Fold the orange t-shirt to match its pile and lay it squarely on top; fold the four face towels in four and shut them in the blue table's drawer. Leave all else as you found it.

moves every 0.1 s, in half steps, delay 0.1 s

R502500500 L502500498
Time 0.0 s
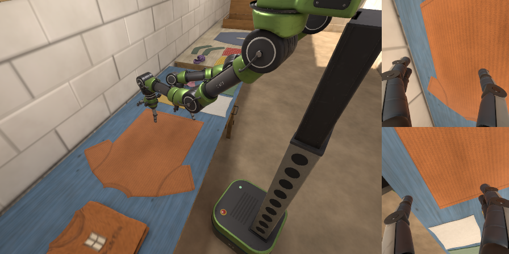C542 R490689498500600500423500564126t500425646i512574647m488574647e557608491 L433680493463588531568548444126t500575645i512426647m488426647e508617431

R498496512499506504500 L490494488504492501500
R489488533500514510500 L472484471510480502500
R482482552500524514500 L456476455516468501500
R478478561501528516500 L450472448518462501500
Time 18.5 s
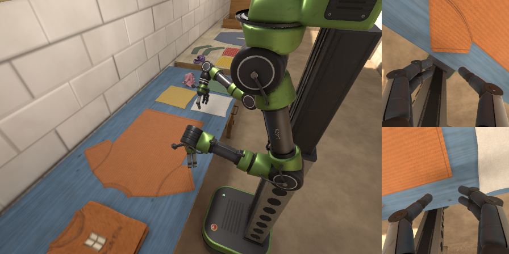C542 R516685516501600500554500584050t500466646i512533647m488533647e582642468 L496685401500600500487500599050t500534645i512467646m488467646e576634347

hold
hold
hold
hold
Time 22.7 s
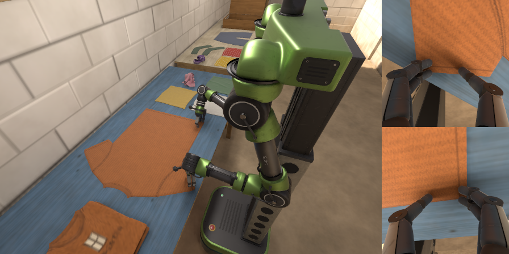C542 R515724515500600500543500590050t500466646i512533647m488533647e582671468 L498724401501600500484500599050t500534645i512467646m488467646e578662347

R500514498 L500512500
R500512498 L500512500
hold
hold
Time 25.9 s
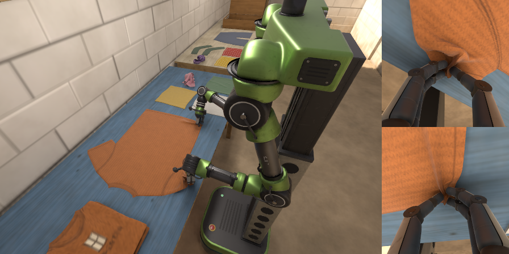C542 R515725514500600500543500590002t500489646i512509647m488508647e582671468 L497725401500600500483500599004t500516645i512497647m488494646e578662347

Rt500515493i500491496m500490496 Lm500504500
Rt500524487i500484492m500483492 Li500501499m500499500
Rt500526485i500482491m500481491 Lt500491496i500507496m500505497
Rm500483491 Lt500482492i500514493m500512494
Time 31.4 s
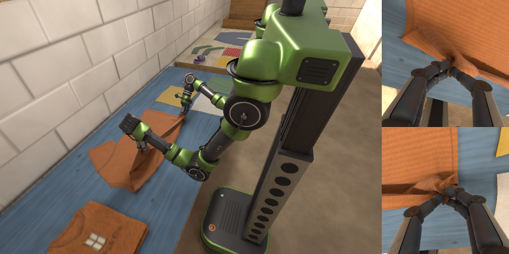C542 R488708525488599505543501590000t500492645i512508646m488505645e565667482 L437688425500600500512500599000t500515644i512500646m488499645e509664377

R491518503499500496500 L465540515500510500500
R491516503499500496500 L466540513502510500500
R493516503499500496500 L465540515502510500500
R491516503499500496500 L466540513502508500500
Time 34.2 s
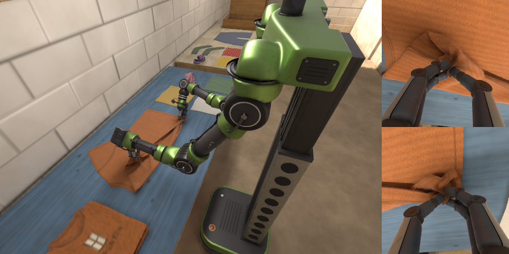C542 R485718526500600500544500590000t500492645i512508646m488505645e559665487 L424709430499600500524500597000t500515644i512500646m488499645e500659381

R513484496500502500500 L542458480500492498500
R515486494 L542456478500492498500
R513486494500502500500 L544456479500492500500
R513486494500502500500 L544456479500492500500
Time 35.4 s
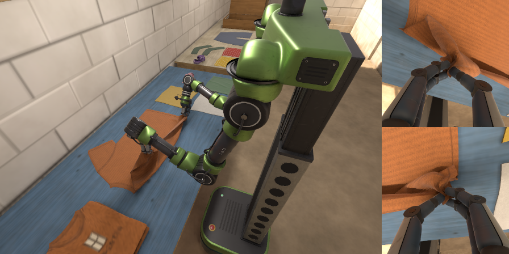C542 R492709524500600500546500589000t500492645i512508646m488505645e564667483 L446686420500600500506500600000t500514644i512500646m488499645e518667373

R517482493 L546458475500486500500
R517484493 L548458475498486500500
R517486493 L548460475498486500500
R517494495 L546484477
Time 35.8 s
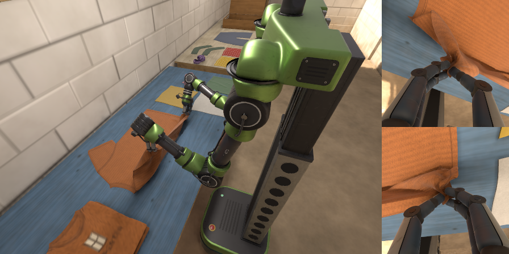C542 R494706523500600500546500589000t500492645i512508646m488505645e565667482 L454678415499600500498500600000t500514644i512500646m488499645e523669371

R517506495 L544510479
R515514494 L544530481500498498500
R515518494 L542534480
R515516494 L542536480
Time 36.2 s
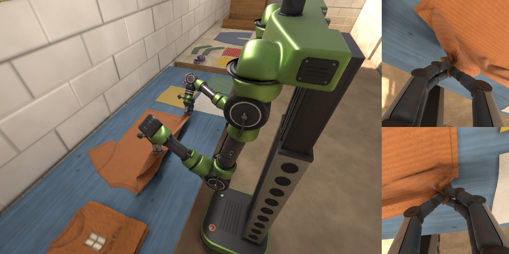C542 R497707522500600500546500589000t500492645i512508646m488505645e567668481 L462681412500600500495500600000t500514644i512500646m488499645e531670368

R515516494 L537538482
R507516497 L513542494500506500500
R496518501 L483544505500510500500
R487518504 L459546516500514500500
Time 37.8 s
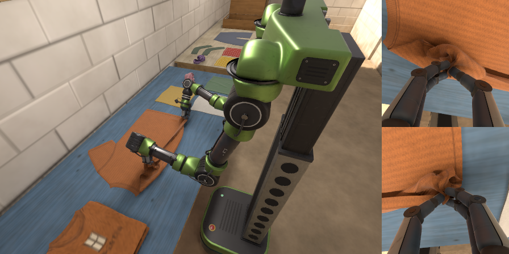C542 R490717524500600500546500589000t500492645i512508646m488505645e563667484 L441711420500600500522500598000t500514644i512500646m488499645e517667373

R487516506 L463540514502512500500
R487516504 L463540514500512500500
R489514504 L465538515500512500500
R493510503 L476526510
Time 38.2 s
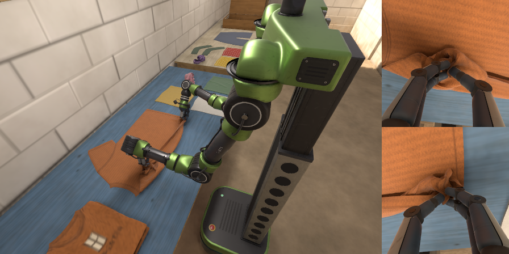C542 R488720525500600500546500589000t500492645i512508646m488505645e561666485 L434718423501600500529500596000t500514644i512500646m488499645e510664376

L489514504
L498504500
hold
L500500498500500502500
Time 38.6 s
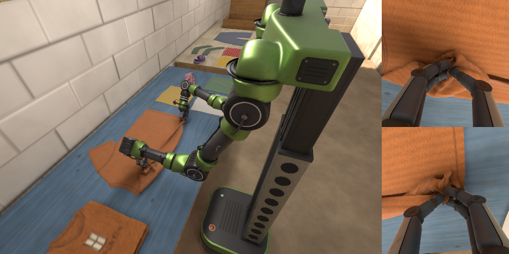C542 R487720526500600500546500589000t500492645i512508646m488505645e561666486 L433719424501600500530500595000t500514644i512500646m488499645e508664376

hold
hold
hold
R500502500t500523487i500483492 L498502500t500479490
R498502502t500513493i500492496m500494496 L496502501t500487494i500506495m500504497
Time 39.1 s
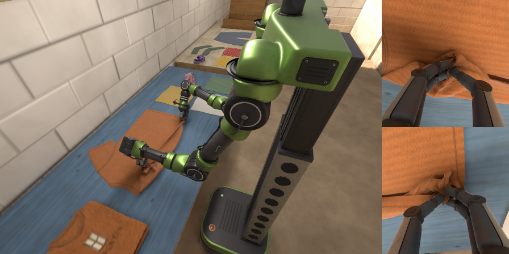C542 R487720526500600500546500589000t500492645i512508646m488505645e561666486 L433719424500600500530500595000t500514644i512500646m488499645e508664376

R495502503t500493499i500509500m500512500 L491502503t500504499i500485500m500485501
R495500503t500479501i500521501m500520501 L490502502t500516502i500476501m500474502
R495500503t500475501i500523501m500524502 L490502502t500519502i500477501m500476502
R495500503t500481501m500518502 L490502502t500515502i500479501m500480501
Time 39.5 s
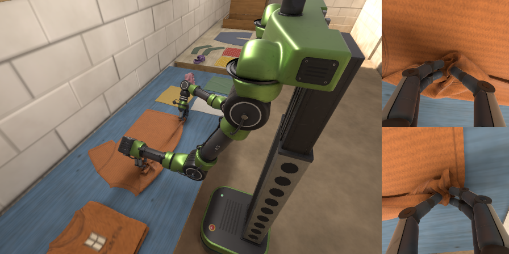C542 R486720526500600500546500589030t500475646i512524647m488521646e560665486 L431720424500600500530500595029t500526645i512481647m488479646e506663377

R495502503t500493500i500507500m500509500 L491502503t500506500i500488500m500490500
R495502503 L491502503t500501500
R495502503 L491502503m500499500
R495500503 L490502502
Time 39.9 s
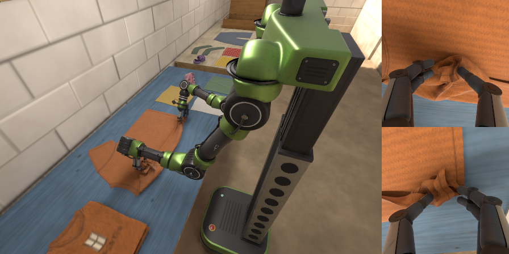C542 R485721527500600500546500589046t500468645i512531647m488530646e559665487 L429720425500600500530500595045t500532645i512469647m488469647e504662378

R495500503 L490502502
R493496503 L490498500
R489480504503502507500 L488482502503496505500
R483460507506504513500 L484460501505494509500
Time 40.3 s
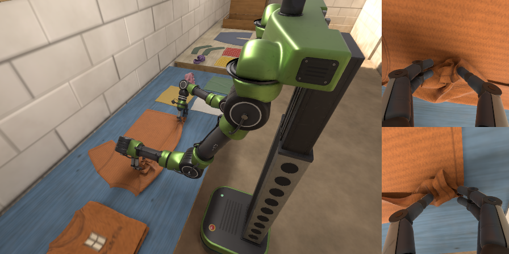C542 R484720528500600500546500589046t500468645i512531647m488530646e558664488 L427719425499600500530500595045t500532645i512469647m488469647e503661378

R478444509507504517500 L481446503506490513500
R478438509507504517500 L481442503506490513500
R476438508507504517500 L479442503506490513500
R476438508507504519500 L479440503508492515500
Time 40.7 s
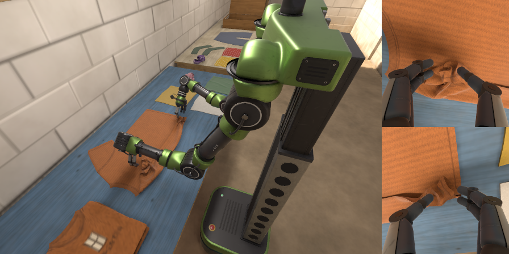C542 R480709530489599505548501588046t500468645i512531647m488530646e559665487 L423709426492600504524498597045t500532645i512469647m488469647e504662377

R477426506508504524500 L486426500509494522500
R477410504509504530500 L495410495511496530500
R476398500511504532500 L501398492515498535500
R476394500513504534500 L504396488514500537500
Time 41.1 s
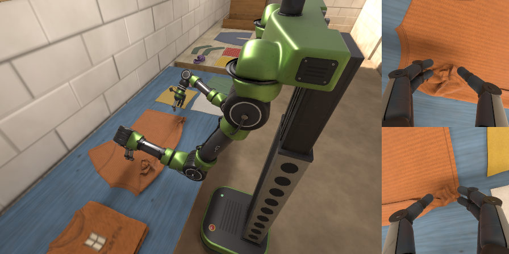C542 R475695531474596511550504587046t500468645i512531647m488530646e561666486 L421695426476597510522496597045t500532645i512469647m488469647e509664375

R474394500513504534500 L502396490515500535500
R474396500511504534500 L502396490514500537500
R476396500511504534500 L501396492515500535500
R478402501511504532500 L503402492515500535500
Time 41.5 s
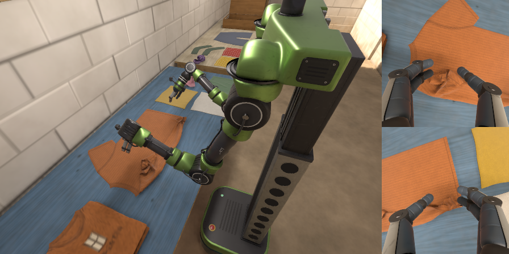C542 R469676531456588518551508586046t500468645i512531647m488530646e562666485 L420676425456588518523492597045t500532645i512469647m488469647e514666373

R486432500508502524500 L503430494510500524500
R492466499
hold
hold
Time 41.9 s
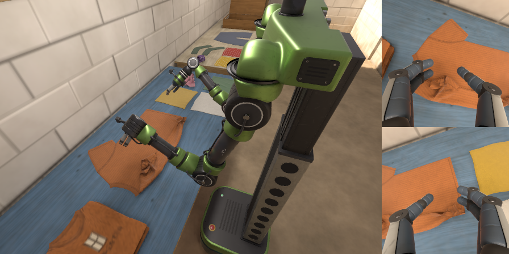C542 R467667531447582522551510586046t500468645i512531647m488530646e562666485 L420667424447582522524490597045t500532645i512469647m488469647e516667372

hold
R513526494502498500500 L517526497500502502500
R524552488 L531552497498504502500
R533574481502496498500 L543574497
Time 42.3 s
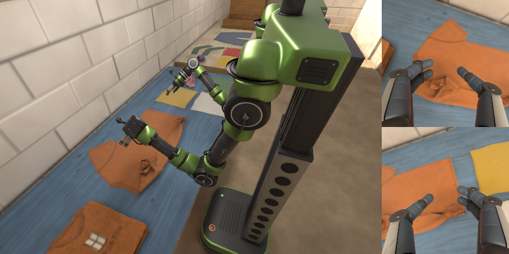C542 R468671531447582522550509586046t500468645i512531647m488530646e564667483 L422671424447582522525490596045t500532645i512469647m488469647e519668371

R535576481 L547576497498504502500
R533578481502496498500 L547578497498504502500
R533578481502496500500 L545578497498504502500
R533578481504496501500 L545578497498504502500
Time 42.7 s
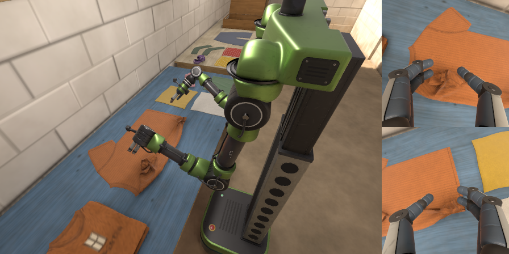C542 R474684528447582522548508587046t500468645i512531647m488530646e572669477 L430684424447582522527492596045t500532645i512469647m488469647e530670368

R533578481504496499500 L545578497498504502500
R533578481 L545578497498504500500
R533578481502496498500 L545578497498504500500
R533578481502496498500 L545578497498504500500
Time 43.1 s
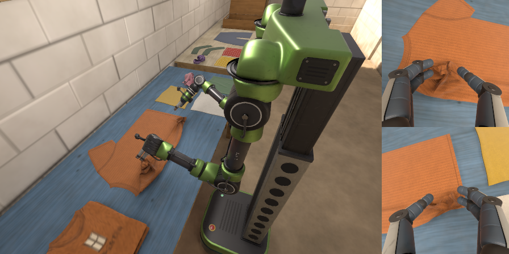C542 R480697524447582522546506588046t500468645i512531647m488530646e579671470 L437697423447582522530493595045t500532645i512469647m488469647e540671364

R531572483 L543574497498504502500
R522552487502498500500 L531552497
hold
L504508499
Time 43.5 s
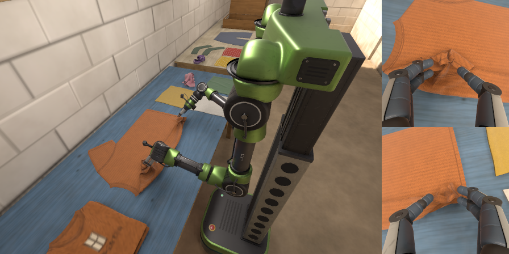C542 R484707522447582522545505589046t500468645i512531647m488530646e583671467 L443707423447582522531495595045t500532645i512469647m488469647e546671362

hold
hold
R502502498 L502504498503488494500t500496500i500504500m500504500
L505504495506478487500t500488500i500512500m500512500
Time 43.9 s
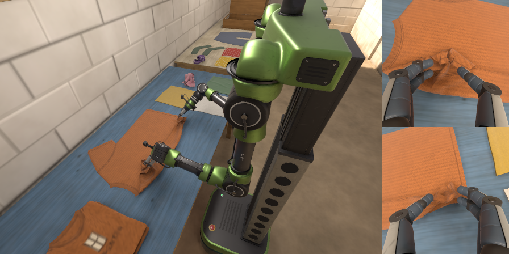C542 R483707522447582522545505589046t500468645i512531647m488530646e583671467 L443707423447582522530494595044t500531645i512470647m488470647e546671362

L505506493509468481500t500488500i500512500m500512500
L505506493511466481500t500488500i500512500m500512500
L505508493511466481500t500496499i500503499m500503499
L505506493511466481500t500489496i500509497m500509497
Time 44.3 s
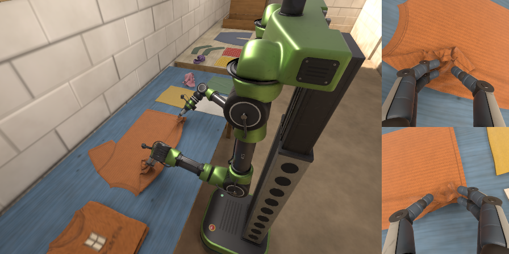C542 R484707522447582522545505589046t500468645i512531647m488530646e583671466 L443708422453587517510486599018t500518645i512483647m488483647e547671361

L504506490511466481500t500498499i500502499m500502499
L504506490511466481500t500492497i500507498m500507498
L504508490511466481500t500502503i500500502m500499502
L505506493509466481500t500499500i500501500m500501500
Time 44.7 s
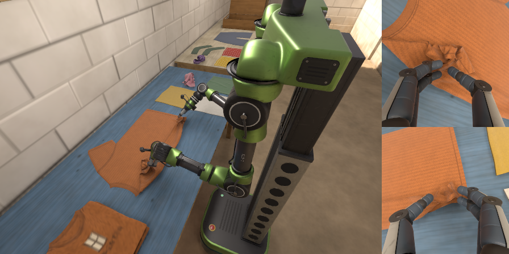C542 R484707522447582522545505589046t500468645i512531647m488530646e583671466 L444709420460591514488480597006t500511643i512488645m488488645e547671361

L505506493509466481500t500493497i500506498m500506498
L505506493509466481500t500502501i500499501m500499501
L504508490511466483500
L504508490511466483500
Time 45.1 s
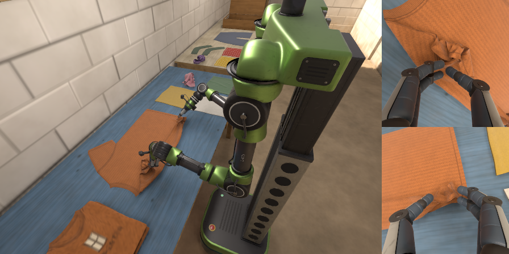C542 R484707522447582522545505589046t500468645i512531647m488530646e583671466 L445710419468594512466477591007t500512644i512488646m488488646e547671361

L504508490511466481500
L506506491511466481500
L503506492509466481500
L504508490509466481500
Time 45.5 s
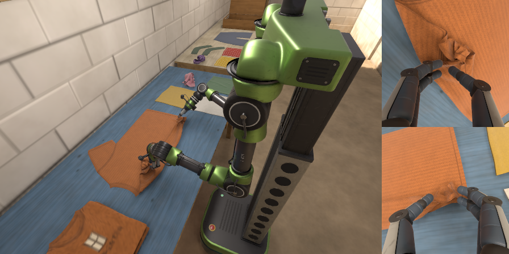C542 R484707522447582522545505589046t500468645i512531647m488530646e583671466 L446711417477596512445476580011t500515645i512486647m488486647e547671361

L504508490509466481500
L506510491511468483500
L505514495506476489500
L503522496503488494500
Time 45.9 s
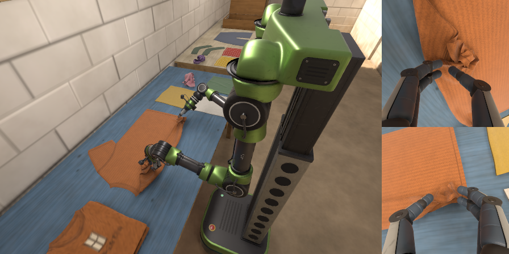C542 R484707522447582522545505589046t500468645i512531647m488530646e583671466 L446713416484598514429479567011t500515645i512486647m488486647e546671362

L502528498
L500530498
L502530498
L502530498
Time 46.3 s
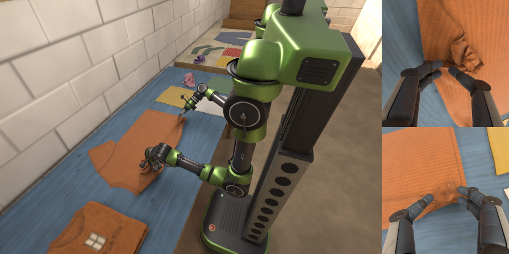C542 R484707522447582522545505589046t500468645i512531647m488530646e583671466 L446717416485598514428479566011t500515645i512486647m488486647e547671362

L502530500
L502530500
L500530500
L500528500
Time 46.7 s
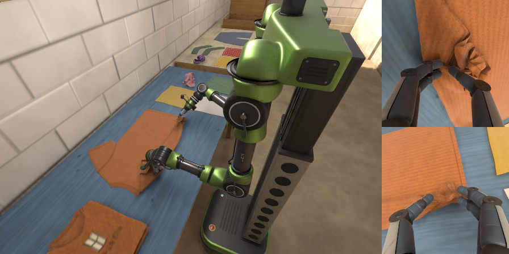C542 R484707522447582522545505589046t500468645i512531647m488530646e583671466 L447722416485598514428479566011t500515645i512486647m488486647e547671361

L500520500
hold
hold
hold
hold
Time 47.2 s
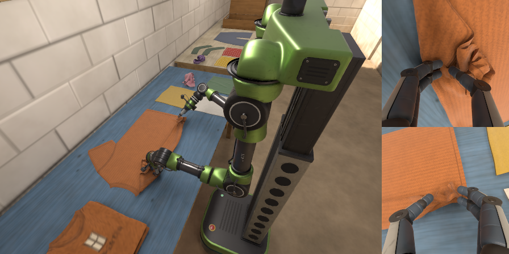C542 R484707522447582522545505589046t500468645i512531647m488530646e583671466 L446724416484598514428479566011t500515645i512487646m488487646e547671362

L500506502498500498500t500509500i500489500m500489500
L497506504495500495500t500517500i500478500m500478500
L495506505493500493500t500524500i500468499m500467499
L495506505493500493500t500529500i500458498m500458498
L495508503495500493500t500534498i500452494m500452495
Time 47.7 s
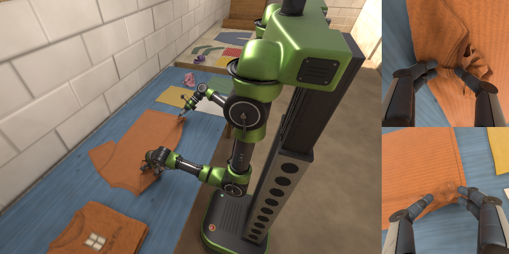C542 R484707522447582522545505589046t500468645i512531647m488530646e583671466 L445724417487598511427482566048t500534646i512469645m488469645e543671363

L497510504495500493500t500528499i500449490m500453492
L498512502t500525500i500450486m500450486
L497510504497500495500t500516501i500468490m500466489
L495506503t500509500i500483492m500480491
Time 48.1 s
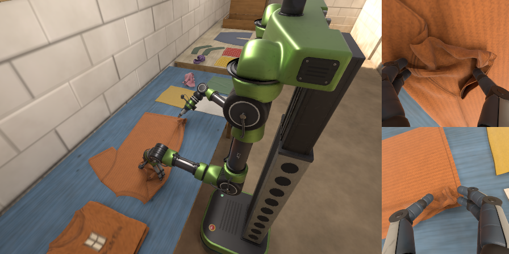C542 R484707522447582522545505589046t500468645i512531647m488530646e583671466 L444724418491599508427488567126t500570646i512408635m488411637e540671364

L495502505498500498500i500510507m500499501
L495500505i500522514m500518513
L495500505498500498500i500523514m500524515
L495500505i500519510m500520511
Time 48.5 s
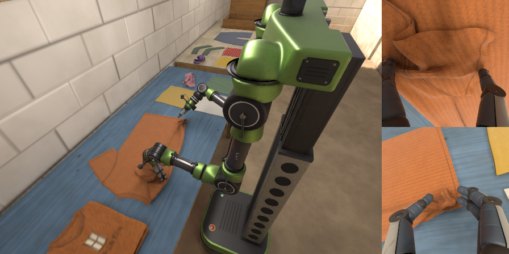C542 R484707522447582522545505589046t500468645i512531647m488530646e583671466 L444725418492599507426490567126t500576646i512412639m488409638e538671365

L493504505498500498500i500517508m500516507
R500502500 L493506507i500515506m500514505
L493506507i500514505m500513504
L495508507i500512504m500511504
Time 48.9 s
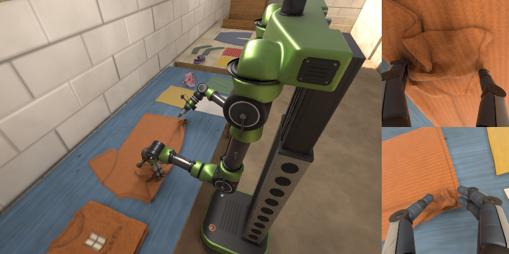C542 R484707522447582522545505589046t500468645i512531647m488530646e583671466 L442724419495600505426493567126t500576645i512424646m488424646e536671367

L495508505500500500500
L495508505
L493508507
L493508507
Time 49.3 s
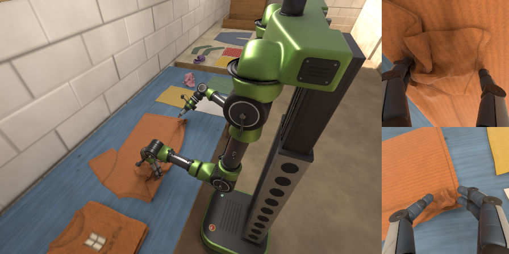C542 R484707522447582522545505589046t500468645i512531647m488530646e583671466 L442724420496600504426495567126t500576645i512428647m488428647e534670368

L493508507i500506502m500505502
L495508505502500502500i500505502m500504502
L495508505
L495508505i500504502
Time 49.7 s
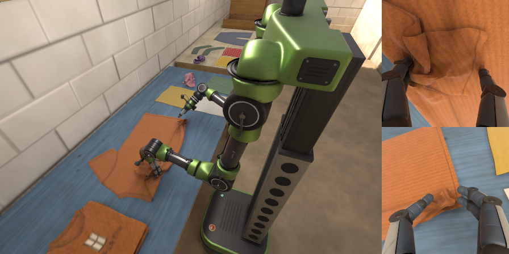C542 R484707522447582522545505589046t500468645i512531647m488530646e583671466 L440724421496600503426495567126t500576645i512428647m488427647e532670369

L495506507m500505502
L493506507502500500500i500505502
L493506507
L493506505i500505501m500504501
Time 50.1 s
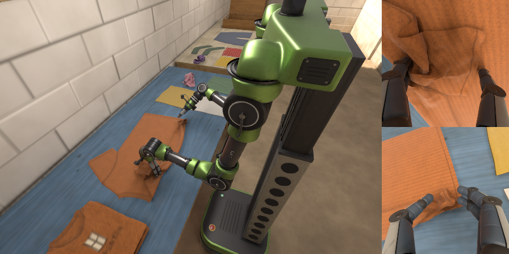C542 R484707522447582522545505589046t500468645i512531647m488530646e583671467 L439724422497600503426496567126t500576645i512427647m488427647e530670370

L495506505i500504501
L495506505
L495506505i500503501
L495506505i500503501m500503501
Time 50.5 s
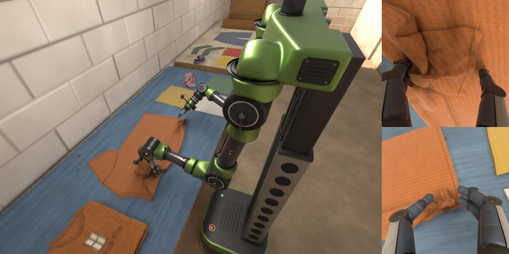C542 R484707522447582522545505589046t500468645i512531647m488530646e583671467 L438724423497600503426496567126t500576645i512428647m488427647e529670370

L495504507502500502500i500503501
L493504507i500503501m500503501
L493504507
L493506505
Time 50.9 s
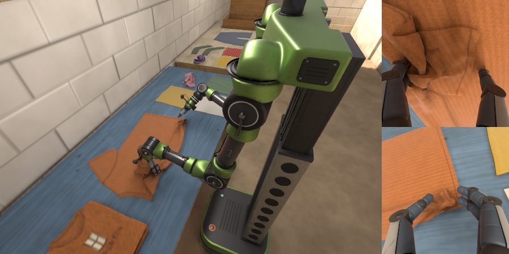C542 R484707522447582522545505589046t500468645i512531647m488530646e583671467 L437724424497600503426496567126t500576645i512427647m488427647e528670371

L495506505i500502501
L495504505500500500500
L495504505m500503501
L495504505
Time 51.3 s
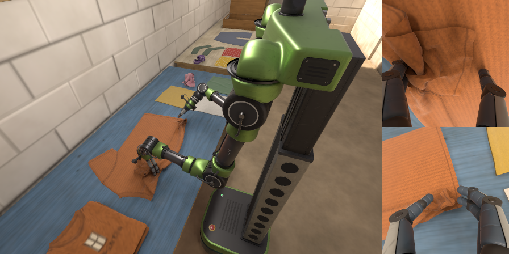C542 R484707522447582522545505589046t500468645i512531647m488530646e583671466 L436724425498600502426497567126t500576645i512426646m488426647e526669372

L495504505
Lm500502501
hold
hold
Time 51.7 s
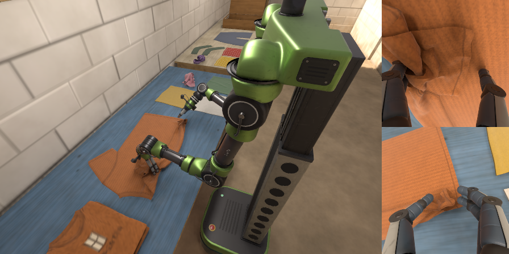C542 R484707522447582522545505589046t500468645i512531647m488530646e583671467 L435724426498600502426497567126t500576645i512426647m488426646e526669372

L500488500t500495500i500506501m500506501
L500474500t500488500i500513500m500513500
L500462500t500488500
L502458500t500489499i500510499m500509499
